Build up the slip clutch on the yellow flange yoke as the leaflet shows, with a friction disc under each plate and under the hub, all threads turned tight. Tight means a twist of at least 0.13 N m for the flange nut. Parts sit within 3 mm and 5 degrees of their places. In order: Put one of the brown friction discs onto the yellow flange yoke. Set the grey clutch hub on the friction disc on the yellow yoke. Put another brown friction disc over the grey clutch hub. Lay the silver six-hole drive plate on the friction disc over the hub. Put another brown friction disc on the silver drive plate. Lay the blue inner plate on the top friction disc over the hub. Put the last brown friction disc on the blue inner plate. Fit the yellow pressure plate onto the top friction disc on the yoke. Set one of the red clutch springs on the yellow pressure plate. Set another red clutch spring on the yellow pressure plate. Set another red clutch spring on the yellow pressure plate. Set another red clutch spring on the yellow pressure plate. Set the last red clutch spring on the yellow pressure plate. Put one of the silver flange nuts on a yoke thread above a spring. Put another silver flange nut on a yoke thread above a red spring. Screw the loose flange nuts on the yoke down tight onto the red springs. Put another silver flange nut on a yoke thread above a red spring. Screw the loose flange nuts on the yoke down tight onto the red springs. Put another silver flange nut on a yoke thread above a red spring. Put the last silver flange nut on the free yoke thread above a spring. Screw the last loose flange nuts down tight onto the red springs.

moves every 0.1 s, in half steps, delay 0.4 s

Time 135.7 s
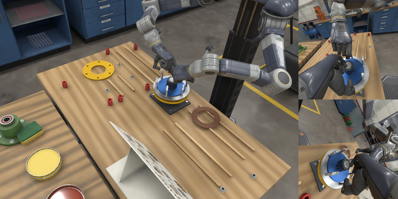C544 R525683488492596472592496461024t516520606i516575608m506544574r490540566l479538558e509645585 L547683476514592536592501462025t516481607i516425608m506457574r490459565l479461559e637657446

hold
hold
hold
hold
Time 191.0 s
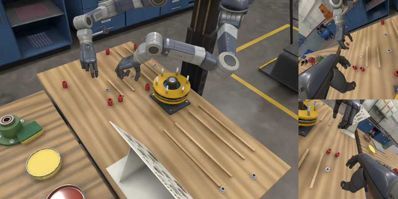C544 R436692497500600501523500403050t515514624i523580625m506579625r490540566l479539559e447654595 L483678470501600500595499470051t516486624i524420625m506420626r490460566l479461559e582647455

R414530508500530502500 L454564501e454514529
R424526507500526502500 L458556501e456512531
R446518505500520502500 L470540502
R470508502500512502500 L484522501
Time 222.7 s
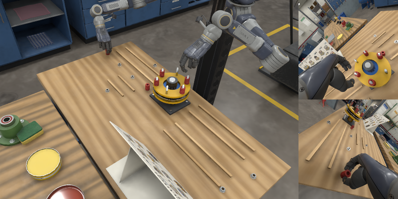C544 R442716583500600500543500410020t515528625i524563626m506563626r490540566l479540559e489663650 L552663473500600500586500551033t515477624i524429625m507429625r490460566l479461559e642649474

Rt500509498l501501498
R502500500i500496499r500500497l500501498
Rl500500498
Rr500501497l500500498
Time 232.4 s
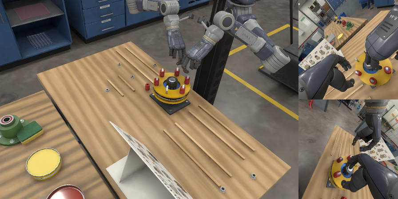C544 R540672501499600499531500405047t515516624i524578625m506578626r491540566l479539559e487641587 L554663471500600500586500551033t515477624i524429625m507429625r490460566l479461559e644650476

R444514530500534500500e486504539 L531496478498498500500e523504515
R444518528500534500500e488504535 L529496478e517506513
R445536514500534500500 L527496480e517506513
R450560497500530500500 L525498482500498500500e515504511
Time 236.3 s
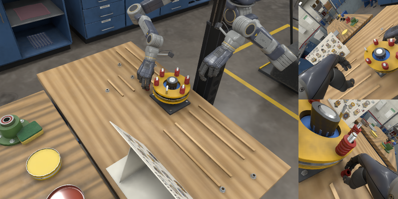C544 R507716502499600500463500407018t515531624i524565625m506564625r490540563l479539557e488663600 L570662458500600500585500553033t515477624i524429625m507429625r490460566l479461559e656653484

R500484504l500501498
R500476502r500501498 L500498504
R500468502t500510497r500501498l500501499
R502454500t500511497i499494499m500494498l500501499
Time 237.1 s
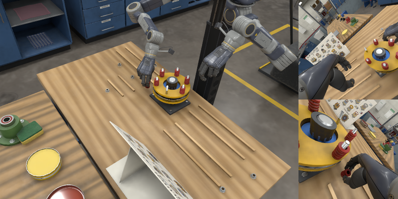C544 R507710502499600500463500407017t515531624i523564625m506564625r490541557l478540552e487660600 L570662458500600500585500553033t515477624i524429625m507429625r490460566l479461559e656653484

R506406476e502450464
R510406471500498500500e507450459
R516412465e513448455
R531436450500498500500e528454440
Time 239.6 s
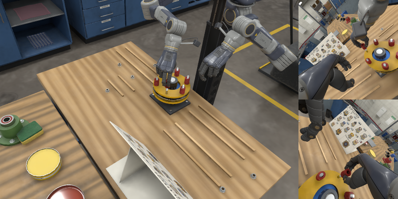C544 R529678464500600498467498406017t515531624i524564625m506564625r489543556l478542551e508637563 L570662458500600500585500553033t515477624i524429625m507429625r490460566l479461559e656653484

R500538504e502514502
R500534504
R500524504
R500512504
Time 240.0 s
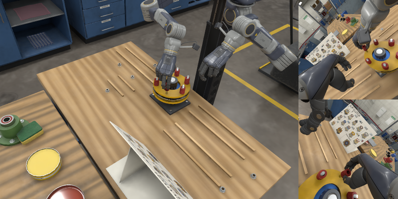C544 R528682464500600498467498406017t515531624i523564625m506564625r489543556l478542551e508640564 L570662458500600500585500553033t515477624i524429625m507429625r490460566l479461559e656653484

hold
hold
hold
R500498502500500500500t500511497
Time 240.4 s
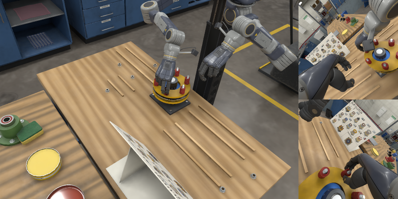C544 R529689464500600498467497405017t515531624i523563625m506563624r489543556l478542551e508643564 L570662458500600500585500553033t515477624i524429625m507429625r490460566l479461559e656653484

hold
hold
hold
hold
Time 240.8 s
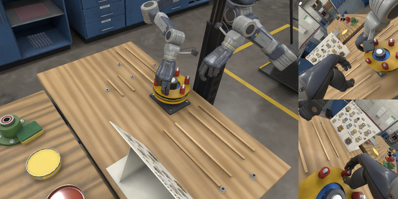C544 R529689464500600497467497406017t515531623i524563625m506563624r489543556l478542551e508643564 L570662458500600500585500553033t515477624i524429625m507429625r490460566l479461559e656653484

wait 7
Rt501510498i500496499m500496499
Rt500504499i500498499m500498499
Rt500499500i500501500m500501500
Rt500498500i499502500m500502500
Rt500497500i499503500m500503500
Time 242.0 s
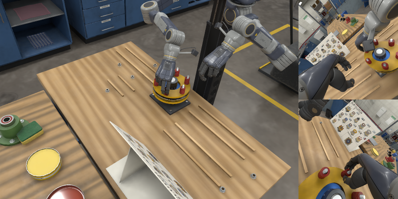C544 R529689464499600497467497406017t515531624i523563625m506563624r489543556l478542551e508643564 L570662458500600500585500553033t515477624i524429625m507429625r490460566l479461559e656653484

Rt500496500i500504500m500504500
Rt500495500i500506500m500505500r500498503l500499501
Rr500498506l501498505
Rm500503500r500499505l501499504
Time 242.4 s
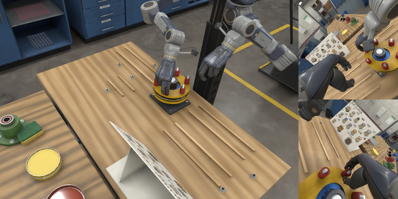C544 R528689464499600497467497406020t515529624i524565625m506565625r489543556l478542551e508643564 L570662458500600500585500553033t515477624i524429625m507429625r490460566l479461559e656653484

Rl500499503
Rt500499500r500500502l500500502
R500494504
R500486504502500500500r500500502l501500502
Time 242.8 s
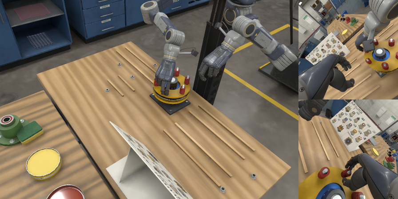C544 R528689464499600497467497406031t515524624i523571625m506570625r490541559l478540553e508643564 L570662458500600500585500553033t515477624i524429625m507429625r490460566l479461559e656653484

R500468504r500500502
R500450504r500500502l500500502
R500442504r500500502l500500502
R500442504
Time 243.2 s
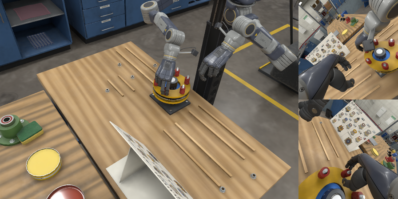C544 R528689464499600497467497406033t515523624i523571625m507571625r490541562l478540556e508643565 L570662458500600500585500553033t515477624i524429625m507429625r490460566l479461559e656653484

R502454504
R502470502
R500484502
hold
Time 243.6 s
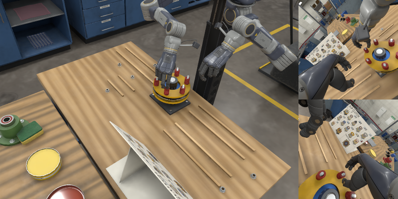C544 R528678465500600498467498406033t515523624i523571625m507571625r490541565l478539559e508638564 L570662458500600500585500553033t515477624i524429625m507429625r490460566l479461559e656653484

hold
hold
R499500518500498500500t501501500i500499500e487496509 L497494508
R496500534500496500500t501506499i500497499m500497499r500500499l501500499 L491490513t501494500i499503500m500502500r500500499l500500499
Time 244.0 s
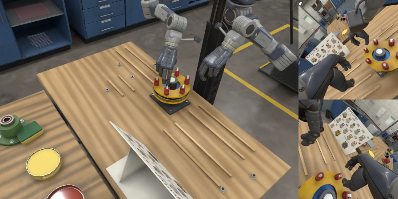C544 R529672464500600498467498405033t515523624i523571625m507571625r490541566l478539559e508635563 L570662458500600500585500553033t515477624i524429625m507429625r490460566l479461559e656653484

R490500561500492500500t500502500i500499500m500499500r500499500l501500500 L479484519500498500500t500499500i500501500m500501500r499500500l500499500
R487500585500490500500t500507499i500497500m500497500r500500499l501500499 L471478524t500493499i500504499m500503499r500500498l500499499
R484500601500488498500t500500501i500500501m500500501r500500501l500500501 L466476528500498500500t500503500i500499500m500500501r500500501l500500501
R485502607500486498500t500496501i500501500m500501501e437518578 L464474530500498500500t500503501
R485502609502486500500t500495501 L464472530500498500500r500500501
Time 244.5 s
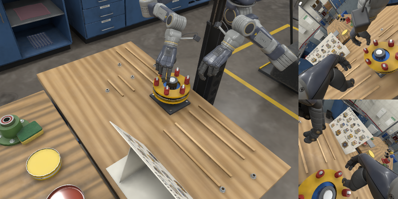C544 R528673468499600498469498405031t515524624i523570625m506571624r490541565l478539559e505635565 L569661459500600500585500553031t515476624i524430625m507429625r490460566l479461559e656652483

R485502611502486500500 L466474528500498500500
R487500609502486500500 L466474528500496500500
R485504609502486500500e466518592 L462478533e460464474
R486514601502488500500 L451498541500498500500e452470477
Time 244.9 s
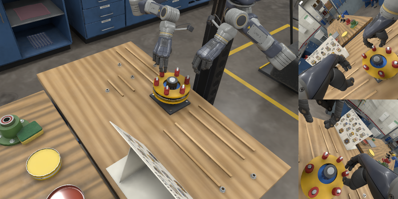C544 R525673488500600498477498403028t515526624i523569625m507570625r490540566l479539560e490640581 L561656464500600500584500554030t515475624i523431625m507430625r490460566l479461560e650647477

R490524591502490500500 L437520552500496500500
R492532569502492500500 L433542556498496500500
R495536546502494500500 L433558556498496500500
R498538538502494500500 L433564556500496500500
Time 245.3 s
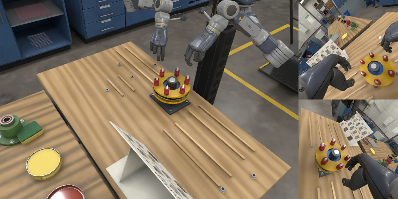C544 R521674511500600498487498401031t515524624i523570625m507570625r490540566l478539560e481645601 L553651470500600500583500556032t515477625i523430625m507430626r490460566l479461560e641639472

R498538536500494500500 L435564556500496502500e423514493
R498538538500496500500 L436562558500494502500e420512497
R498536538500496500500 L436562558e414516504
R498536538500496500500 L436562558500496500500e412522510
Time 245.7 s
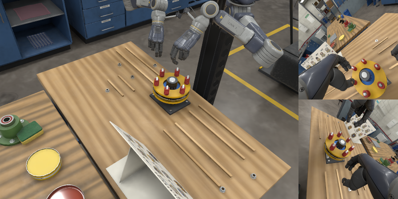C544 R519681527500600499493499400031t515524624i523570625m507570625r490540566l478539560e479651617 L539659481501600500581500559032t515476625i523430625m507430626r490460566l479461560e627638467

R498538538500496500500 L435562556500496500500e411524518
R498538536500494500500 L433562556500496500500e413526524
R498538536 L435564556500496502500e418528531
R500538538500496500500 L435564556498494502500e420526535
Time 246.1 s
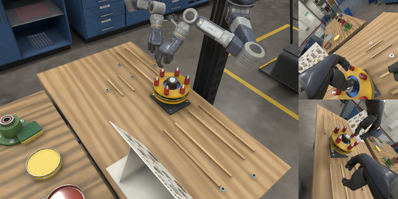C544 R519689535500600499497499400031t515524624i523570625m507570625r490540566l478539560e481657628 L524674494500600500579500561032t515476625i523430625m507430626r490460566l479461560e608642467

R500538536500496500500 L435562556
R498538536502496500500 L435560556500496500500
R498536536502496500500 L437562554500496500500
R500534534500496500500 L441560550500496502500e439520552
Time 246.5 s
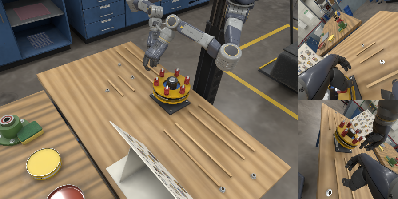C544 R518698543500600499501499400031t515524624i523570625m507570625r490540566l478539560e485662639 L509688506500600500577499564032t515476625i523430625m507430626r490460566l479461560e589647472

R500532530500496500500 L447552546500496502500
R501522522500496500500 L462536533
R501512512 L479522519500498502500
R502506506 L493508508
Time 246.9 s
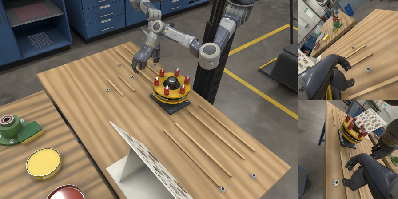C544 R517706551500600500504500400031t515524624i523570625m507570625r490540566l478539560e490665650 L494702518501600500575500567032t515476625i523430625m507430626r490460566l479461560e572653483

L500500502
L502498498
hold
hold
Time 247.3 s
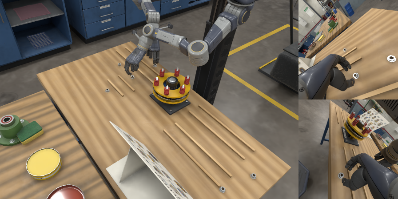C544 R517712556500600499507499400031t515524624i523570625m507570625r490540566l479539560e493665657 L485711526501600499573500568032t515476625i523430625m507430626r490460566l479461560e564656492

hold
hold
hold
hold
R504500498 L504498498
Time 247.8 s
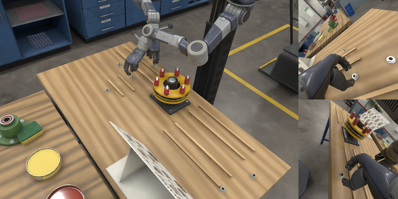C544 R517712556500600499506499400031t515524624i523570625m507570625r490540566l479539560e493665657 L485712526500600500573500568032t515476625i523430625m507430626r490460566l479461560e563657492

R504500496
L504500498
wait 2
R504506502 L504506502
R504514502e500498498 L504516502
R504524500502500502500 L504526502
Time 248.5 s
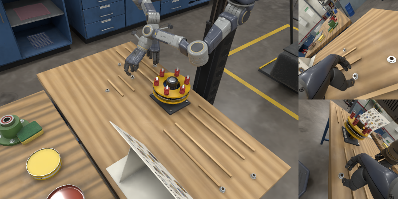C544 R517712555500600499506499400031t515524624i523570625m507570625r490540566l478539560e493665657 L485712526500600500573500568032t515476625i523430625m507430626r490460566l479461560e564657492

R504532500 L504532502
R504528500 L504528502
R502520500 L502518500e498502502
R502510502 L502510500500500500500
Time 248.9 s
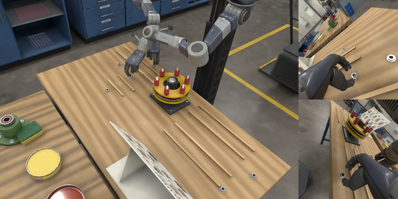C544 R518714556500600499506499400031t515524624i523570625m507570625r490540566l479539560e493665657 L485714526500600500573500568032t515476625i523430625m507430626r490460566l479461560e564657492

hold
hold
hold
Rt500509500i500493500m500491500 Lt500494500i500508500m500509500
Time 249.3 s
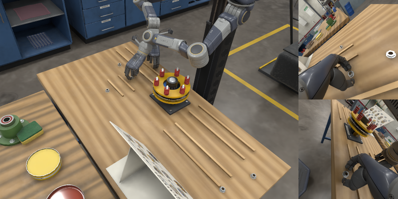C544 R518720556499600500506500400031t515524624i523570625m506570625r490540566l479539560e495667657 L485720526500600500573500568032t515476625i523430625m507430626r490460566l479461560e564660493

Rt500511500i500489500m500489500 Li500511500m500511500
Rt500502499i500497500m500498499 Lt500494500i500507500m500506500
Rt500507498i500498499m500498498r500500499l500500499 Lt500495500i500505500m500504500
Rt501508498i500498499m500497499r500500497l501500497 Lt500495500i500502500
L502500498500500500500t500497499i500501500m500502499
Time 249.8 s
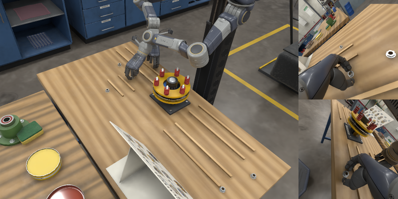C544 R518720556499600500506500400023t515527625i523566625m507566626r490540566l479539560e495667657 L485720526500600500573500568025t515474625i523434625m507435626r490460566l479461560e564660493

Rt500505499r500500497l501500497 Lt501493498i500503499m500504498r500500499l500500499
Rr500500497 Lt501492498i500504499m499504498r500500497l501500497
Rl500500498
Rr500500497l500500498 Lt500493498i499504499r500500497l501500497
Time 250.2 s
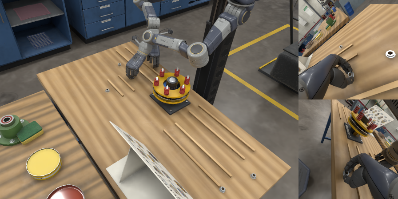C544 R518720556499600500506500400013t515534623i524562625m507562625r490540564l479539558e495667657 L485720526500600500573500568015t515470625i524441626m507440626r490460566l479461560e564660493

Rm499497499l500501498 Lm500503499r500500497
Lr500500497l500500498
Rr500501498l500501498 Lr500500497l500500498
hold
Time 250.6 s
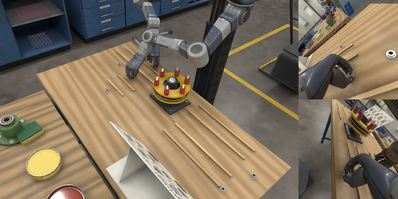C544 R518720556499600500506500400012t515534624i524562625m507562625r490540561l479540555e495667657 L485720526500600500573500568012t515468624i524441625m506442625r490460563l479461557e564660493

Lr500499498l500499498
R502496500r500502499 L502496500
R502490500 L502490500
R504480500 L502480500i499505498r500499499l500499499
R504470500 L502468500
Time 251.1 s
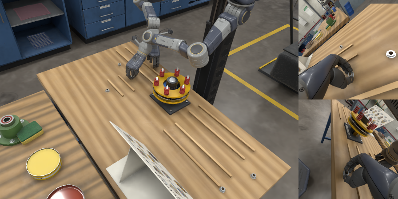C544 R518720556499600500506500400012t515534624i524562625m506561625r490541558l478541553e495667657 L485720526500600500573500568012t515468624i524441625m506442625r490460560l479461554e564660493

R502460496 L505458492500502500500
R497452490500498500500 L515450477500508500500
R497448480500496500500 L523446456500514500500e535472454
R494448472500494500500 L532442434500518500500e556468440
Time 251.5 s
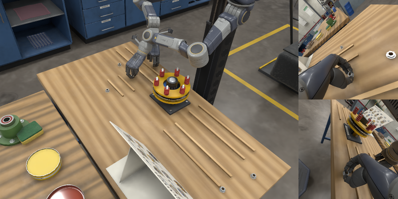C544 R518719556499600500506500400012t515534624i524562625m506561625r490543557l478541552e494667657 L485719526500600500573500568012t515468624i524441626m506442625r490459558l479460553e564659492

R492446466500494500500 L537440423502520500500e570470439
R492446466500494500500 L539440421502522500500e578470443
R492446468500494500500 L539440423500524500500e577468451
R490446469500494500500 L537440423500524500500e578470459
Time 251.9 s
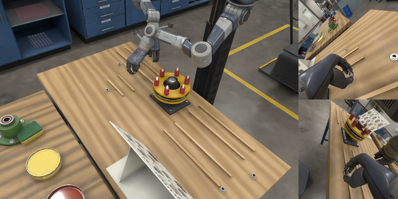C544 R517708554500600500508500400012t515534624i524562625m506561625r490543557l478541552e490663653 L488708521500600500577500564011t514468624i524441625m506442625r490459558l478459552e568654486

R490446469500494500500 L537440423500522500500e576470467
R490446469500494500500 L537440423500522500500e574470473
R490446469500494500500 L537440423500522500500
R490446469500494500500 L537440423500522500500
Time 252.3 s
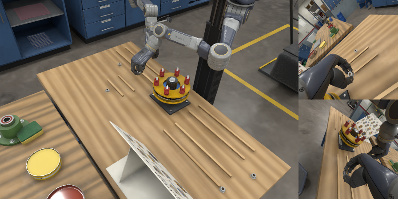C544 R514696546500600500513500401012t515534624i524562625m506561625r490543557l478541552e483657644 L496695504500600500587500550011t514468624i524441625m506442625r490459558l478459552e585648474

R492448464498492500500 L541442425500524500500
R495452458498490500500 L550446429500526500500
R508462443500488500500e492468434 L564460440500526500500e564494498
R525480424500486502500e498472412 L584484461500526500500e578510505
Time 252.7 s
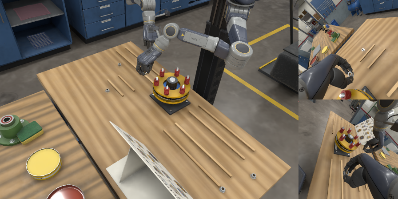C544 R512684539500600501517501402012t515534624i524562625m506561625r490543557l478541552e479649635 L503681486500600500594500535011t514468624i524441625m506442625r490459558l478459552e602641467

R538494411500482502500e508486399 L597502480500524500500e583522513
R544502407500480500500e518494399 L602514489500522500500e585530521
R542504411498482500500e524496404 L598516496500522500500e580532527
R539506417498484500500t499504499i499498500m501497498e529496414 L590516498500520498500e570530530
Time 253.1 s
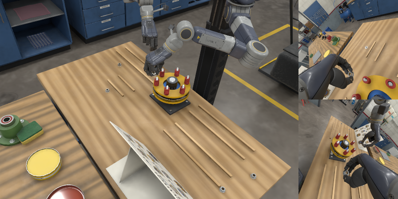C544 R510675531500600500523500403012t515534624i524562625m506561625r490543557l478541552e476642624 L512671472500600500598500519011t514468624i524441625m506442625r490459558l478459552e616639466

R532508436498486500500 L572516501500516498500e554524527
R519512459498490500500 L548516501500512498500
R509516479 L524518502
R504518496498498500500t500503499m500499500 L508518503500502500500
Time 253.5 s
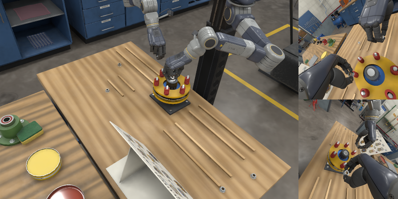C544 R520674508499600501538501408012t515534624i524562625m506561625r490543557l478541552e480640601 L536672467499600500600501499011t514468624i524441625m506442625r490459558l478459552e636645471

R500514502t501502500r500499501l500500501 L502514504
Lt502493499m500502500r499499500
Rr500499502
Rt501504499l501500501
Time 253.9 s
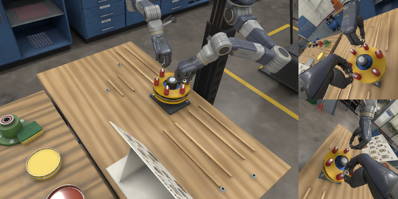C544 R525677497500600500545501411011t514535624i523562625m507560624r490543557l478541552e484640590 L548677466500600500599500490011t514468624i524441625m506442625r490459558l478459552e645650476

hold
hold
Lt501495498i499504499
Lt501496499i499503499m500501499r500500501l501500501
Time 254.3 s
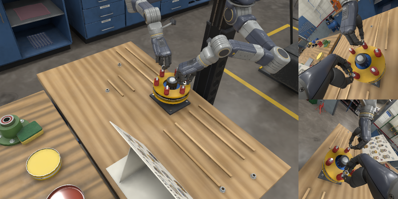C544 R525679497499600500546500411012t514534624i523562625m507560624r490542558l478541553e485642590 L548679467500600500599500490011t515468625i524441625m506442626r490458558l478459552e645651477

R500498506 L498498504
Lt501494499i499505499
Lt501493498m500502499
L500498504i499505498r500500499
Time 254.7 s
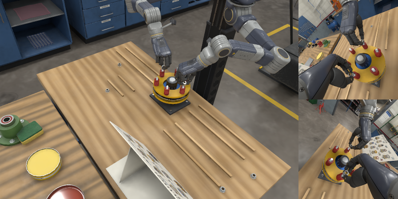C544 R525679497499600500546500411012t514534624i523562625m507560624r490541559l479541554e485642591 L548679466500600500599500490012t515468625i524441625m506442626r490458558l478459552e645651477

R500498504
Lt501494498
R496500504500500498500 L500500504498500500500
R494502504 L498502506496500502500
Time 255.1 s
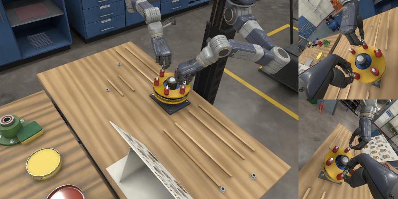C544 R525679497499600500546500411012t514534624i523562625m507560624r490541559l479541554e485642591 L548679467500600500599500490012t515468625i523441626m506442625r490458559l479459553e645651476

R494504504500500498500 L498506506
R496506504 L500508504498500500500
R498508504 L500508504498500500500
R500510504 L500508502
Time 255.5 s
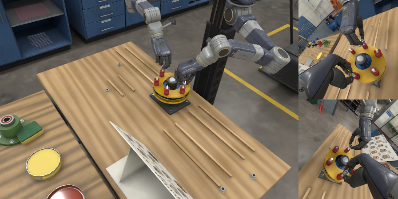C544 R524679497500600500546500411012t514534624i523562625m507560624r490541559l479541554e484642591 L548679467500600500599500490012t515468624i523441625m506442625r490458558l479459553e645651476

R500510504 L500510502
R500510504 L500508502
L500504504
hold
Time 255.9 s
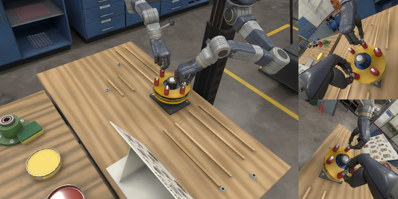C544 R524680497501600500546499411012t514534624i523562625m507560624r490541559l479541554e484643592 L547680467499600498599501490012t515468624i523441625m506442625r490458558l479459553e645653477

Rt501504499i500497499
Rm499498500
Rr500500499 Lt500495499i500503499m500501500l500500499
Rt500501500i500499500m500499500r500500499 Lt500498500i500501500l500500499
